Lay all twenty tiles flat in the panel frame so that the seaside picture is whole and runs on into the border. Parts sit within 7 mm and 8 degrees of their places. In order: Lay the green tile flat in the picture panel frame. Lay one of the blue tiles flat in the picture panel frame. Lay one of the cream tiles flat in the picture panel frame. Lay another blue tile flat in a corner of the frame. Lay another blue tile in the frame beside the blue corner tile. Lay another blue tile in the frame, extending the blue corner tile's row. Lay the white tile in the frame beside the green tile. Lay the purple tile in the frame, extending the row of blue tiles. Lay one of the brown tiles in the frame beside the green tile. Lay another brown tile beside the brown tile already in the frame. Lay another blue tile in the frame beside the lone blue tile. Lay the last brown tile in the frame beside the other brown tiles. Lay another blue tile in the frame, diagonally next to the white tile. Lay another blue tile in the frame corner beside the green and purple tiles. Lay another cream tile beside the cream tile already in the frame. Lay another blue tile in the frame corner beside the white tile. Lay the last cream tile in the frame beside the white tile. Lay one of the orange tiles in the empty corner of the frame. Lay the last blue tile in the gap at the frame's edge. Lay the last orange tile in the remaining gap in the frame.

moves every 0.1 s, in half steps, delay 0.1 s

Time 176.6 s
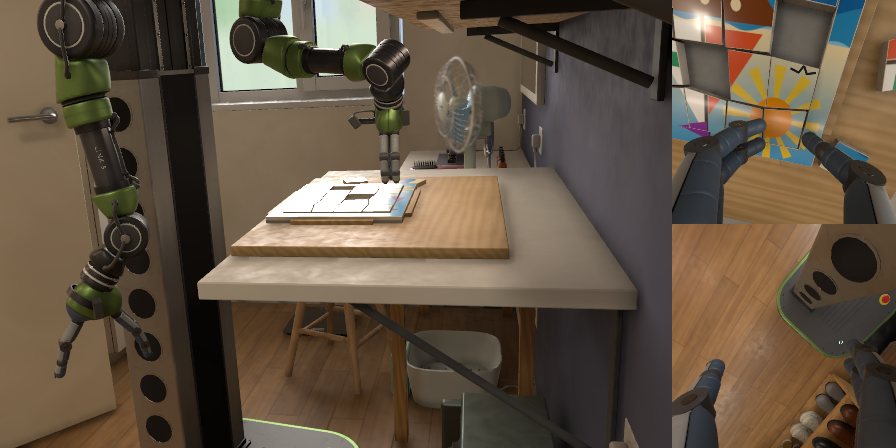C515 R390626518496599513588497547126t500425646i512574647m488574647e400485521 L527563592499600493512507599039t500528646i512473646m488473646e458490630

L555498584507546498500
L557512588508550497500
L547518574508544497500
L534516555505532497500
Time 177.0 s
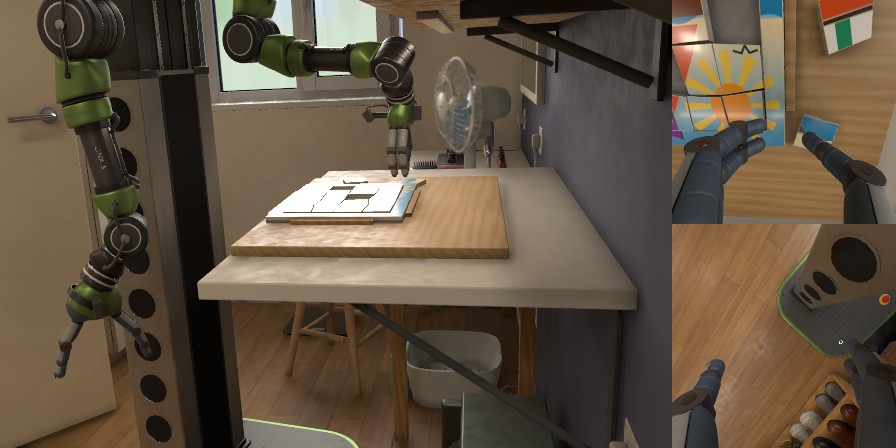C515 R390626518496599513588497547126t500425646i512574647m488574647e400485521 L535562604499600496534504594039t500528646i512473646m488473646e454490627

L520510532504518498500
hold
L503502503501504498500
hold
